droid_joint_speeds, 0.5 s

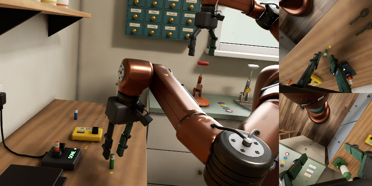R joints 135 45 -91 78 -51 97 -120, 510 14 342, 0 0 -100, 0 100 0, 138. L joints -23 75 45 130 86 -91 13, 419 554 65, 28 -5 -96, 18 98 0, 36. Torso joints 271. Camera -209 1097 444, 69 -69 -22, -69 -72 9

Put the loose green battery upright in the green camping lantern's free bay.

[0.00, 0.00, 0.00, 0.00, 0.00, 0.00, 0.00, 0.00, -0.01, -0.01, -0.03, 0.01, -0.03, 0.02, 0.01, 1.00, 0.000]
